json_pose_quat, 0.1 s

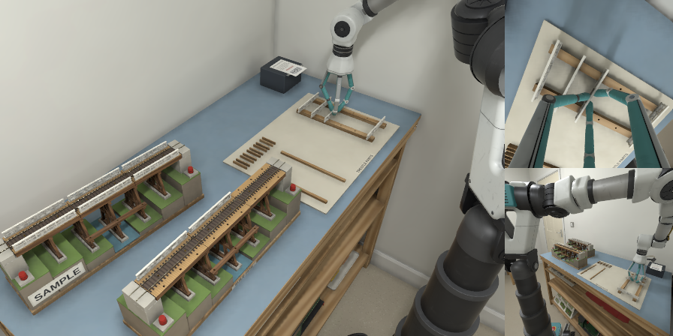R 118 -689 35, 0 0 -100, -74 67 0, 11, tips 0 -3 198, 14 9 200, -13 9 199. Base. Camera 500 480 817, -7 -75 -66, -100 9 0
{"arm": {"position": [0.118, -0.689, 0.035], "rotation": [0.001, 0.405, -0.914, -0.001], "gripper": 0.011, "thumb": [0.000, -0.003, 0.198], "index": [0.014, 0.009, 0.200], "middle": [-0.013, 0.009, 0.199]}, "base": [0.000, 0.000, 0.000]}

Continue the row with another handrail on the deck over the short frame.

{"arm": {"gripper": 0.000, "thumb": [0.000, 0.004, 0.195], "index": [0.009, 0.001, 0.198], "middle": [-0.010, 0.000, 0.198]}}
